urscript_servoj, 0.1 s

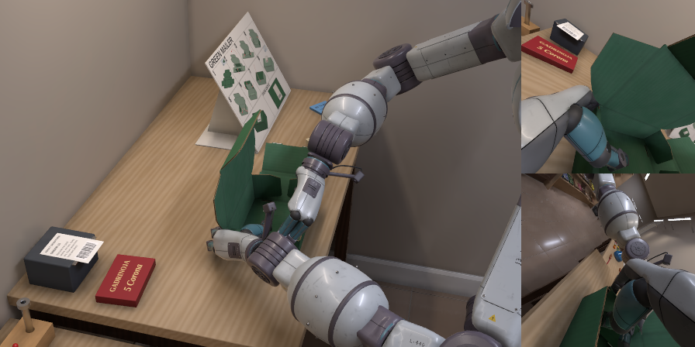R joints 75 31 -81 113 42 -39 -16, 582 156 58, 43 20 -88, -7 98 19, 13, tips 21 33 153, 23 78 155, 9 54 92. L joints 38 46 -34 103 73 -31 57, 679 127 46, 0 -91 -41, -96 -12 26, 85, tips 32 -4 153, 30 -109 155, 6 -109 154. Torso joints 480. Base. Camera 326 1342 1028, 21 -81 -54, -97 -26 1
servoj([1.3076, 0.5453, -1.4155, 1.9762, 0.7325, -0.6811, -0.2715]) # right
rq_move(228) # right
set_thumb([0.021, 0.033, 0.153]) # right
set_index([0.023, 0.078, 0.155]) # right
set_middle([0.009, 0.054, 0.092]) # right
servoj([0.6670, 0.8090, -0.6017, 1.8051, 1.2732, -0.5485, 0.9958]) # left
rq_move(73) # left
set_thumb([0.032, -0.004, 0.153]) # left
set_index([0.030, -0.109, 0.155]) # left
set_middle([0.006, -0.109, 0.154]) # left
set_torso([0.480])
set_base([0.000, 0.000, 0.0000])

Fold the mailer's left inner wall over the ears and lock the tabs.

servoj([1.3112, 0.5440, -1.4152, 1.9732, 0.7362, -0.6806, -0.2738]) # right
rq_move(255) # right
set_thumb([0.022, 0.037, 0.152]) # right
set_index([0.024, 0.073, 0.153]) # right
set_middle([0.009, 0.054, 0.089]) # right
servoj([0.6560, 0.8050, -0.6017, 1.7979, 1.2969, -0.5176, 0.9568]) # left
rq_move(72) # left
set_thumb([0.016, -0.004, 0.152]) # left
set_index([0.030, -0.109, 0.154]) # left
set_middle([0.006, -0.110, 0.154]) # left
set_torso([0.479])
